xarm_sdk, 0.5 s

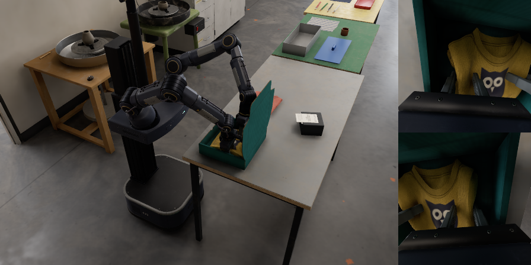R 534 -61 30, 0 23 -97, -1 -97 -23, 36. L 536 82 30, 0 -22 -97, -1 -97 22, 36. Base. Camera 1048 -1210 1221, -40 65 -65, 87 49 -4
right.set_servo_cartesian([533.6, -61.2, 30.1, -166.9, -0.1, -0.4])
right.set_gripper_position(280)
left.set_servo_cartesian([535.9, 82.2, 30.2, 167.1, -0.1, -0.7])
left.set_gripper_position(282)
base.move(0.0, 0.0, 0.0)

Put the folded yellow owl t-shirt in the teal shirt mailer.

right.set_servo_cartesian([533.4, -68.5, 47.7, -169.6, -0.3, -0.5])
left.set_servo_cartesian([535.6, 89.5, 47.1, 169.7, -0.1, -0.8])
base.move(-0.1, -0.2, 0.0)
